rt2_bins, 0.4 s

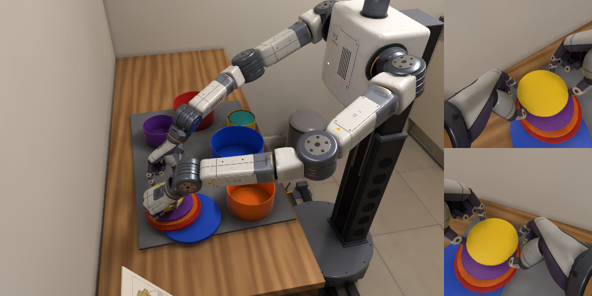R 738 99 93, -1 40 -92, 98 -16 -9, 37, tips 14 11 125, 15 81 126, 6 43 75, -10 40 66, -21 39 59. L 754 212 100, -11 -27 -96, -99 14 8, 36, tips 12 -12 124, 14 -82 125, 6 -44 71, -10 -40 63, -21 -39 57. Base. Camera 739 955 935, -17 -75 -64, -97 23 -1

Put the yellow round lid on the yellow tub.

0 112 110 141 126 128 135 199 123 129 128 127 126 128 128 128 125 127 128 125 128 128 125 109 110 141 127 129 137 200 128 128 128 128 128 128 128 128 127 128 128 127 127 127 127 128 128 128
